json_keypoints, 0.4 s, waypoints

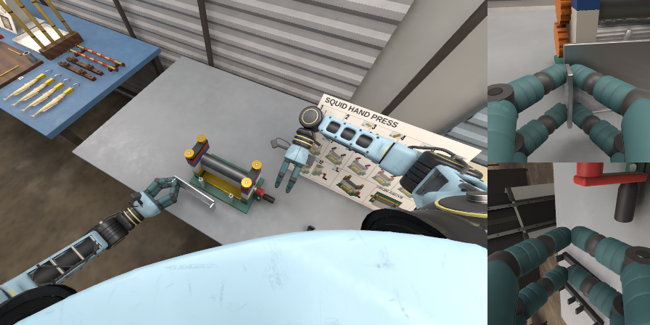R 296 -180 118, -65 52 -55, 42 -36 -83, 0, tips 18 -5 130, 19 9 131, -19 6 130, -19 -7 130. L 396 173 69, 59 -79 -14, -80 -60 -1, 0, tips 19 6 130, 19 -7 130, -19 -6 130, -19 7 130. Base. Camera 115 -13 672, 46 -10 -88, -21 -98 0
{"right": {"points": [374.4, -241.8, 184.2, 291.9, -175.9, 126.1, 300.3, -183.2, 109.5], "thumb": [18.2, -4.6, 130.3], "index": [18.6, 8.5, 130.6], "middle": [-18.6, 5.8, 130.1], "ring": [-18.6, -7.3, 130.1]}, "left": {"points": [324.9, 268.1, 86.5, 388.1, 167.0, 69.3, 404.1, 179.0, 69.4], "thumb": [18.5, 6.1, 129.6], "index": [18.6, -7.0, 130.0], "middle": [-18.6, -6.1, 129.9], "ring": [-18.6, 6.8, 129.9]}, "base": [0.0, 0.0, 0.000]}

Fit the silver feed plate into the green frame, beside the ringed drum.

{"right": {"points": [374.7, -241.6, 184.1, 292.3, -175.7, 126.0, 300.7, -182.9, 109.4], "thumb": [18.2, -2.8, 129.5], "index": [18.6, 5.0, 128.9], "middle": [-18.6, 2.4, 129.1], "ring": [-18.6, -3.5, 129.0]}, "left": {"points": [392.1, 368.2, 124.9, 468.9, 278.1, 102.9, 483.0, 292.3, 102.9], "thumb": [18.5, -24.1, 106.4], "index": [18.6, 35.8, 89.3], "middle": [-18.6, 36.0, 89.6], "ring": [-18.6, -35.9, 89.3]}, "base": [0.1, 0.0, 0.000]}
